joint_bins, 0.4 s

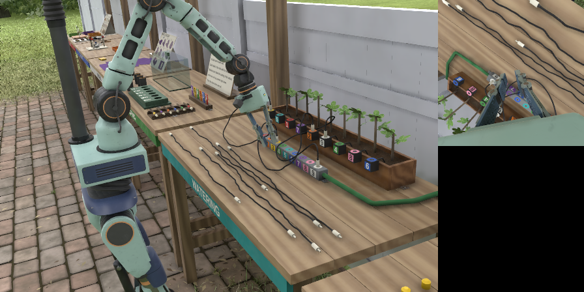R joints -1 25 -12 115 -16 26 -43, 524 -136 1022, 24 -24 -94, -69 64 -34, 24. Torso joints 440. Base. Camera -160 -1485 1595, 32 87 -36, 92 -38 -9

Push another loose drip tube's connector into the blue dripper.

146 148 117 107 114 138 80 45 128 128 128 128
